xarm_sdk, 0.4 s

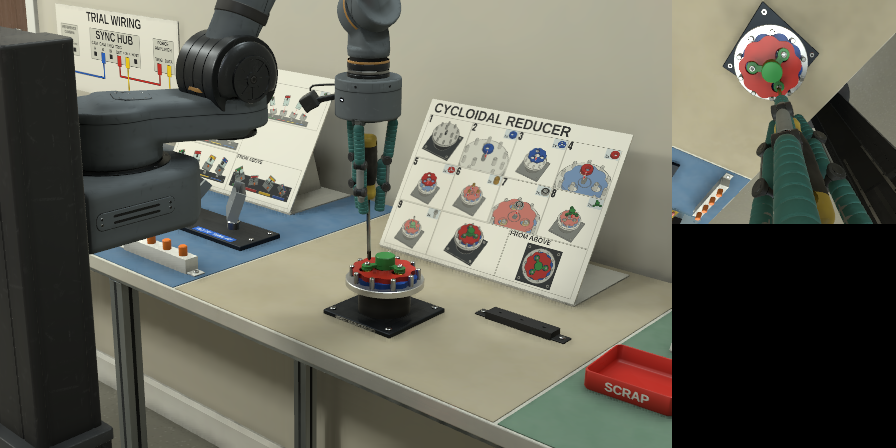R 457 -93 189, 0 -1 -100, -14 -99 1, 26. Base. Camera -650 -1079 655, 69 65 -32, 69 -72 1
arm.set_servo_cartesian([457.2, -93.1, 189.4, 179.6, -0.2, -8.2])
arm.set_gripper_position(171)
base.move(0.0, 0.0, 0.0)

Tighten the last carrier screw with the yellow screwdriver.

arm.set_servo_cartesian([468.4, -96.0, 201.8, 179.2, 0.0, 30.3])
arm.set_gripper_position(0)
base.move(0.0, 0.1, 0.0)
